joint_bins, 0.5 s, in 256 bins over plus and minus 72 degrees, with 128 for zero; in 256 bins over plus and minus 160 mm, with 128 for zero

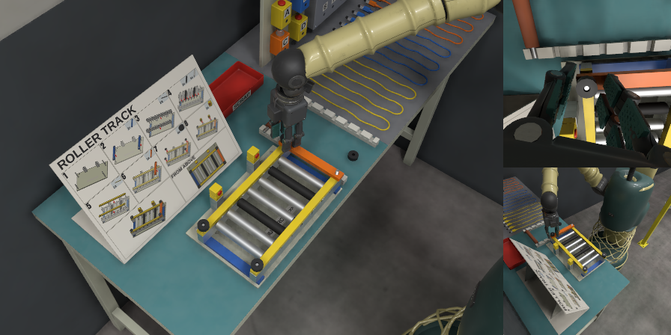R joints 143 25 39 98 -43 -69 163, 745 -133 92, 0 0 -100, -85 52 0, 40. Torso joints 405. Base. Camera 424 652 1151, 27 -51 -82, -88 -47 0

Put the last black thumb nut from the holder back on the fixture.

127 140 141 133 118 117 72 91 128 128 128 128
